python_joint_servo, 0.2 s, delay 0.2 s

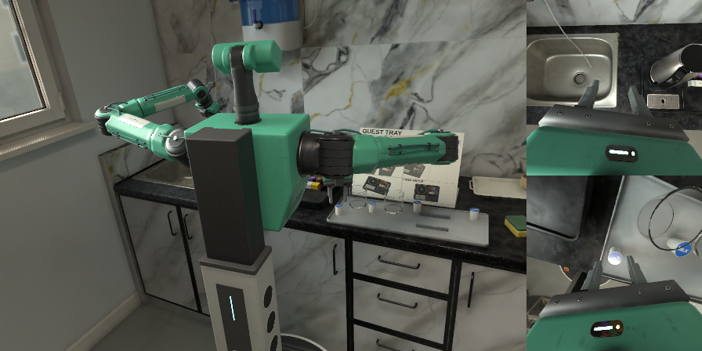R joints 77 45 -96 125 73 -83 56, 438 -160 72, 0 0 -100, 42 -91 0, 46. L joints 134 78 -121 116 81 -68 24, 581 432 345, 59 -1 -81, -22 -96 -15, 56. Torso joints 663. Base. Camera -943 -517 804, 83 40 -39, 40 -91 -10
right.servo_j([1.345, 0.787, -1.680, 2.175, 1.279, -1.444, 0.986])
right.gripper.move(0.046)
left.servo_j([2.344, 1.357, -2.120, 2.031, 1.416, -1.186, 0.423])
left.gripper.move(0.056)
torso.move(0.663)
base.move(0.000, 0.000, 0.000)

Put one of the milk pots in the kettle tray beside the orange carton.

right.servo_j([1.326, 0.786, -1.715, 2.153, 1.238, -1.401, 0.987])
